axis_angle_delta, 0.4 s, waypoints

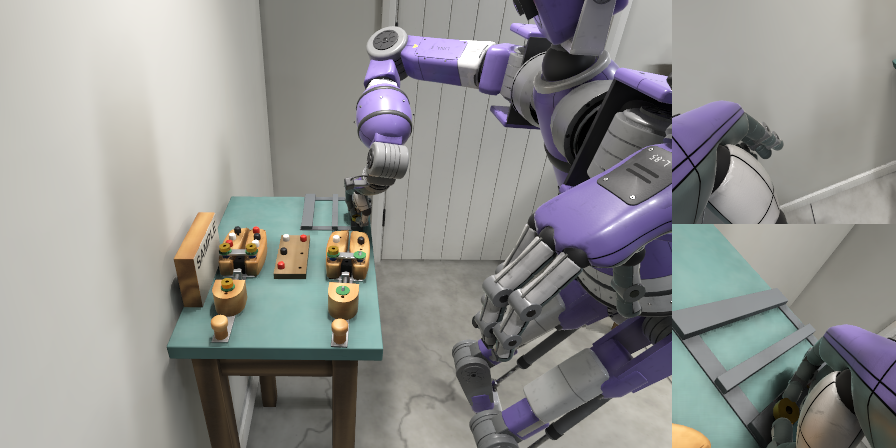R 398 -226 9, 0 0 -100, 38 -93 0, 7, tips 18 30 106, 18 61 107, 7 44 73, -10 40 65. L 269 441 332, 0 0 -100, -98 -18 0, 96, tips 15 12 123, 21 -106 124, 4 -106 125, -13 -107 122. Base. Camera 438 709 573, 1 -85 -52, -100 -1 0

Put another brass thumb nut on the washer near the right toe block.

right position: 0.0 0.6 2.6; rotation: 0.00 0.01 1.00 3.5; gripper: 0.0; thumb: 0.1 0.5 -0.1; index: 0.1 -0.7 -0.2; middle: 0.0 0.0 -0.4; ring: 0.0 0.0 -0.4
left position: 0.0 0.0 0.0
base: 0.0 0.0 0.0
